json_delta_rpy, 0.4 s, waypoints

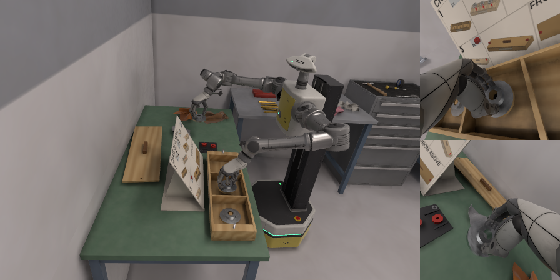R 666 -30 152, 0 0 -100, 94 34 -1, 40, tips 13 19 134, 27 75 135, 7 76 135, -11 47 60. L 561 525 59, -1 -1 -100, -94 -34 1, 40, tips 13 -18 134, 26 -74 136, 7 -73 136, -11 -46 60. Base. Camera 796 1478 866, -12 -85 -51, -99 10 7

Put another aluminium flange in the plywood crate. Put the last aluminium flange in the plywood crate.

{"right": {"position": {"x": -0.1, "y": 0.0, "z": 0.8}, "grip": 0.24, "thumb": {"thumb_x": -2.0, "thumb_y": 25.9, "thumb_z": -6.7}, "index": {"index_x": -2.1, "index_y": -12.8, "index_z": -3.1}, "middle": {"middle_x": -0.5, "middle_y": -12.0, "middle_z": -4.2}, "ring": {"ring_x": 0.5, "ring_y": -0.4, "ring_z": 0.5}}, "left": {"position": {"x": 0.3, "y": -0.4, "z": -7.0}, "rotation": {"roll": 0.2, "pitch": -0.4, "yaw": 0.5}, "grip": 0.24, "thumb": {"thumb_x": -6.0, "thumb_y": -27.0, "thumb_z": -6.5}, "index": {"index_x": -2.4, "index_y": 13.1, "index_z": -3.5}, "middle": {"middle_x": 0.2, "middle_y": 12.9, "middle_z": -4.9}, "ring": {"ring_x": 0.0, "ring_y": 0.3, "ring_z": -0.2}}, "base": {"forward": 0.0, "left": -0.2, "turn_left": 0.0}}
